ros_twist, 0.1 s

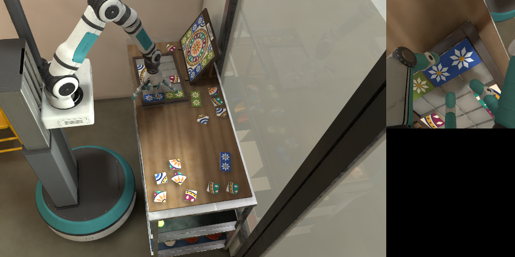R 455 169 71, 2 -10 -100, -5 99 -10, 64, tips 0 -40 147, 112 -36 130, 24 32 147, -24 32 147, -112 -36 130. Base. Camera 313 -1005 1539, 17 52 -83, 98 -18 9

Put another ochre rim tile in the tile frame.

twist: {linear: {x: 0.000, y: 0.000, z: 0.000}, angular: {x: 0.00, y: 0.00, z: 0.00}}
gripper: {position: 0.064}
thumb: {thumb_x: 0.000, thumb_y: 0.000, thumb_z: 0.000}
index: {index_x: 0.000, index_y: 0.000, index_z: 0.000}
middle: {middle_x: 0.000, middle_y: 0.000, middle_z: 0.000}
ring: {ring_x: 0.000, ring_y: 0.000, ring_z: 0.000}
little: {little_x: 0.000, little_y: 0.000, little_z: 0.000}
cmd_vel: {linear: {x: 0.000, y: 0.000}, angular: {z: 0.00}}
